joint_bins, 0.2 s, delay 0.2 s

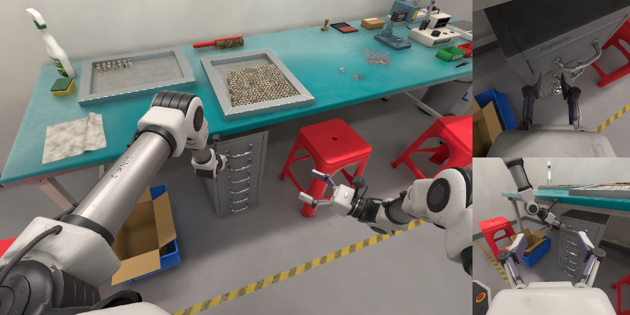R joints 93 -6 74 -77 86 19, 607 24 731, 12 99 0, 99 -12 0, 86. L joints 92 11 79 4 39 -2, 713 382 579, 77 19 -61, 24 -97 0, 36. Torso joints 516. Camera 128 36 1327, 60 29 -74, 43 -90 0

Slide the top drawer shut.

128 128 128 128 128 128 229 132 121 145 134 141 130 186 128
